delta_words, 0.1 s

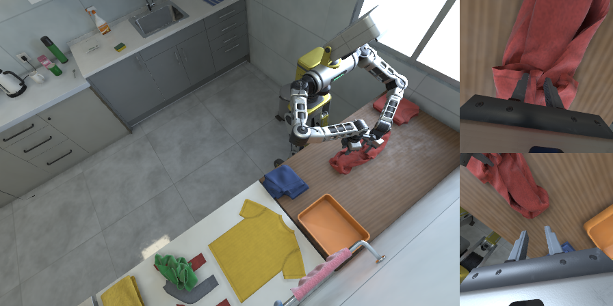R 490 1132 635, 0 100 0, 7 0 -100, 34. L 678 1312 735, -15 98 -10, -56 0 83, 32. Base. Camera 1345, -12 86 50, 99 14 0

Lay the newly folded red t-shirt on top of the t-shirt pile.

R right 0 L right 1 down 5 near 1 B500500500
